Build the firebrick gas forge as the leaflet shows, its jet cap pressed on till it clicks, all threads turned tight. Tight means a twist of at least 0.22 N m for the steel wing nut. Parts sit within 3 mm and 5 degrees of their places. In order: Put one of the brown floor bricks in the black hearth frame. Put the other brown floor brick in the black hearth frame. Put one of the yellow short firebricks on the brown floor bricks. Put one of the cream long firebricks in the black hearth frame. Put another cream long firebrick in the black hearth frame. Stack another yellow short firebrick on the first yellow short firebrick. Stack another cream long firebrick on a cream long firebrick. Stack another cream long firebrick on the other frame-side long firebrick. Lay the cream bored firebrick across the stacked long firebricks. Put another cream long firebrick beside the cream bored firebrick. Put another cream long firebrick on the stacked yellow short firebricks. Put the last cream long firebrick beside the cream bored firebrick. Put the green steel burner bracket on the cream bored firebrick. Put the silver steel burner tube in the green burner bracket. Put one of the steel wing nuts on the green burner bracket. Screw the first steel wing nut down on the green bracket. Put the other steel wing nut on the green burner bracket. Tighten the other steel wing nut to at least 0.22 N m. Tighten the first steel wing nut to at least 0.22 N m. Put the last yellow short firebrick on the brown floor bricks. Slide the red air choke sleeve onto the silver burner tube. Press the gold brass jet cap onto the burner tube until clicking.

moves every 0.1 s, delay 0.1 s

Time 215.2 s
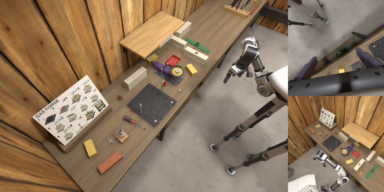C558 R641724425500600500410500457110e683710492

hold
R500498500
R500493500e500493500
R500485500e500485500
R500478500e500479500
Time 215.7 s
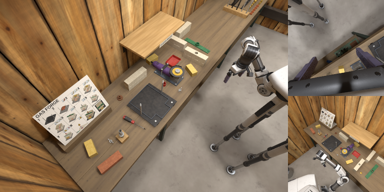C558 R641721425500600500410500457110e683707492

R500474500e500477498
R500476500e500478499
R500478500e500479500
R500480500e500479500
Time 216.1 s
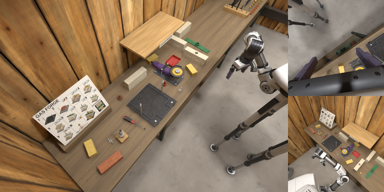C558 R641710425500600500410500457110e683697492

R500480500e500479500
R500479500e500479500
R500479500e500479500
R500480500e500480500
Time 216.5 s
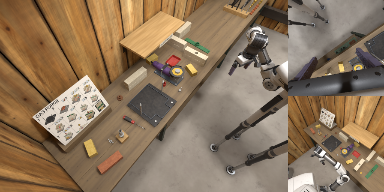C558 R641701425500600500410500457110e683688492

R500481500e500480500
R500482500e500480501
R500486500e500482503
R500493500
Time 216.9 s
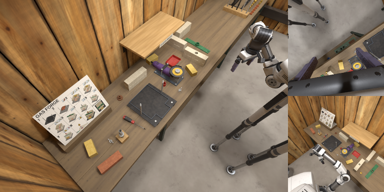C558 R641694425500600500410500457110e683680492

hold
hold
hold
hold
R495511507500504500500
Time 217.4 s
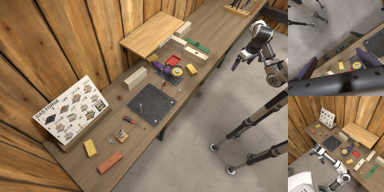C558 R641694425500600500410500457110e683679492

R489524515500508500470
R484534521500512500500
R482537523500516500500
R482536524500518500500
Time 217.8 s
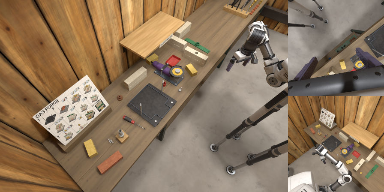C558 R635704432500600500405500470110e685685499

R483534523500519500500
R483533522500519500500
R484532521500519501500
R485530520500519501500
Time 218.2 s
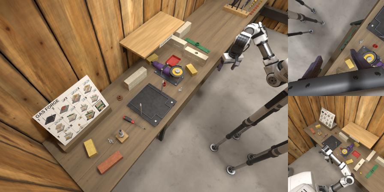C558 R628719441500600500400500497080e688690504

R485529520500518500500
R485527519500517500500
R486525517500516500500
R490521514500514500500
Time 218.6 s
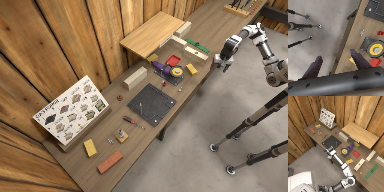C558 R621731450500600500403500524080e689693507

R492515510500510500500
R496508505500506500500
hold
R500500501
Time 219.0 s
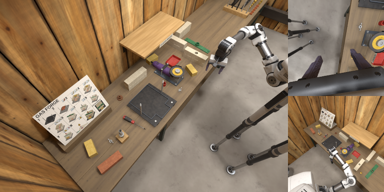C558 R619737453500600499407501536080e689694508

hold
hold
B500501500
B500504501
B500507503
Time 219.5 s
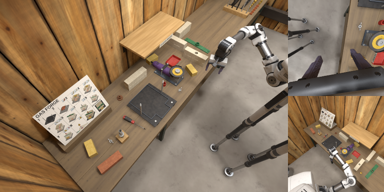C558 R618737453500600499407500536080e689694507

R499500499 B501509504
B501511504
B501514505
B500517506
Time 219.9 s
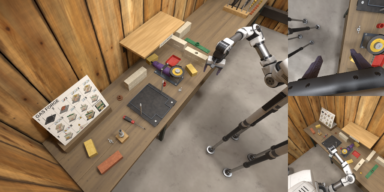C558 R613737450500600499406500535080e683694505

B500519507
B501522507
B501524508
B501526509
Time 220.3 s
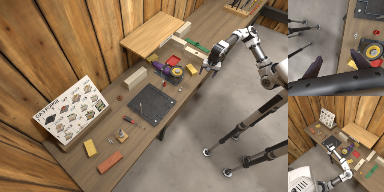C558 R603737443500600499406500533080e672694499

B501528511
B501530511
B501532512
B502534512
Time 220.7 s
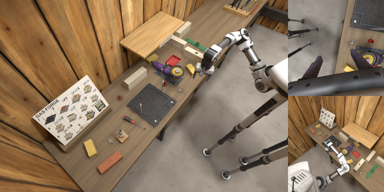C558 R589737433500600499405500530080e656694491

B502536513
B501538513
B501540514
B501541515
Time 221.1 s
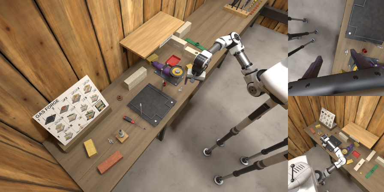C558 R573737420500600499403500526080e637694481

B502542515
B502542515
B501544516
B501545517
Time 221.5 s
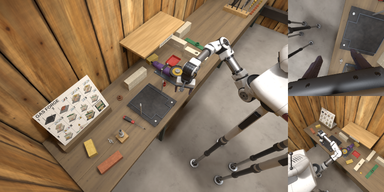C558 R554737404500600499402500522080e616694468

B501546517
B502546516
B502546516
B502546517
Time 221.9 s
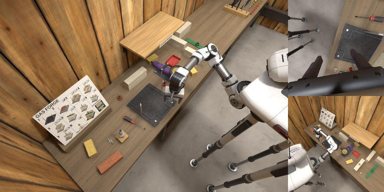C558 R535737386500600499401500517080e594694453

B501547517
B501547517
B501547517
B502546517
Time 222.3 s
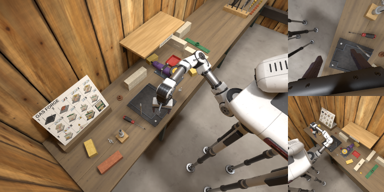C558 R517737366500600499401500512080e572694437

B502546516
B502545516
B501544516
B501543516
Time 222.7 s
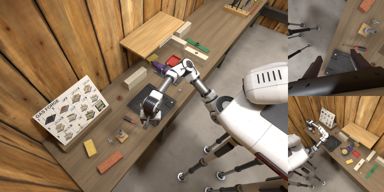C558 R500737347500600499400500507080e552694420

B501542515
B502541515
B502540514
B501539514
